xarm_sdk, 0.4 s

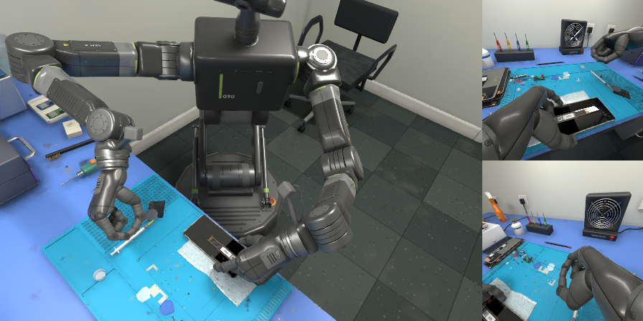R 606 -250 79, 40 54 -74, 80 -60 0, 0, tips 17 39 107, 20 49 107, 7 45 66, -10 42 59, -21 41 53. L 622 -58 15, -44 -47 -77, -70 71 -3, 46, tips 16 -5 125, 16 -87 125, 6 -45 64, -10 -42 58, -21 -41 53. Camera 946 -109 655, -68 11 -72, 7 99 8
right.set_servo_cartesian([606.4, -250.1, 78.9, -179.7, -42.0, 53.1])
right.set_gripper_position(0)
right.move_thumb(17.1, 39.0, 106.7)
right.move_index(20.4, 49.1, 107.2)
right.move_middle(6.7, 44.5, 66.0)
right.move_ring(-9.6, 41.6, 58.9)
right.move_little(-21.2, 40.8, 53.1)
left.set_servo_cartesian([622.3, -57.7, 15.0, -178.1, -40.0, -136.6])
left.set_gripper_position(403)
left.move_thumb(15.9, -5.3, 124.6)
left.move_index(15.7, -86.9, 125.4)
left.move_middle(6.3, -44.8, 64.4)
left.move_ring(-10.4, -41.9, 57.6)
left.move_little(-21.4, -40.8, 52.5)

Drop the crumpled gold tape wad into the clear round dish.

right.set_servo_cartesian([629.0, -301.2, 66.9, -179.6, -40.0, 40.7])
right.set_gripper_position(2)
right.move_thumb(18.1, 43.8, 104.6)
right.move_index(20.4, 45.1, 105.1)
right.move_middle(6.7, 44.7, 65.7)
right.move_ring(-10.6, 42.6, 57.5)
right.move_little(-20.8, 40.9, 52.8)
left.set_servo_cartesian([622.3, -57.9, 14.2, -178.2, -40.0, -136.6])
left.set_gripper_position(267)
left.move_thumb(15.4, -12.2, 124.7)
left.move_index(15.5, -80.9, 125.5)
left.move_middle(6.3, -44.8, 64.3)
left.move_ring(-10.6, -42.2, 57.2)
left.move_little(-21.0, -40.8, 52.5)
